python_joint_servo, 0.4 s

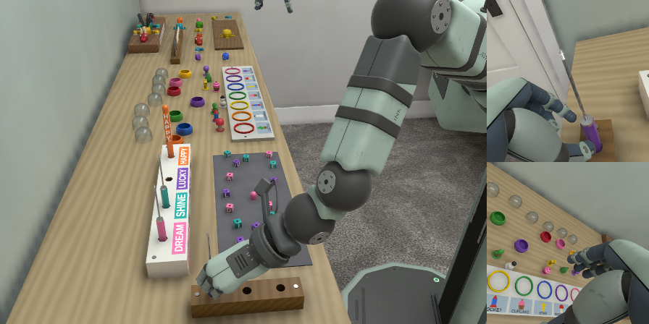R joints 156 29 36 97 58 -17 -18, 546 -265 331, 0 0 -100, 97 -26 0, 81, tips 13 -10 103, 18 89 104, 3 90 105, -11 90 102. L joints 130 30 -39 98 -34 16 21, 510 505 83, 37 -34 -86, -67 -74 0, 16, tips 13 -20 104, 13 -59 106, 6 -37 62, -8 -34 55. Torso joints 700. Base. Camera 361 940 600, 19 -82 -54, -98 -22 -1
right.servo_j([2.727, 0.513, 0.626, 1.687, 1.009, -0.301, -0.319])
right.gripper.move(0.081)
right.move_thumb(0.013, -0.010, 0.103)
right.move_index(0.018, 0.089, 0.104)
right.move_middle(0.003, 0.090, 0.105)
right.move_ring(-0.011, 0.090, 0.102)
left.servo_j([2.271, 0.527, -0.683, 1.704, -0.594, 0.281, 0.359])
left.gripper.move(0.016)
left.move_thumb(0.013, -0.020, 0.104)
left.move_index(0.013, -0.059, 0.106)
left.move_middle(0.006, -0.037, 0.062)
left.move_ring(-0.008, -0.034, 0.055)
torso.move(0.700)
base.move(0.000, 0.000, 0.000)

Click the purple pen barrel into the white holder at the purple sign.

right.servo_j([2.728, 0.514, 0.626, 1.688, 1.010, -0.301, -0.318])
left.servo_j([2.254, 0.515, -0.652, 1.698, -0.573, 0.294, 0.380])
left.move_index(0.013, -0.057, 0.106)
left.move_ring(-0.008, -0.033, 0.055)
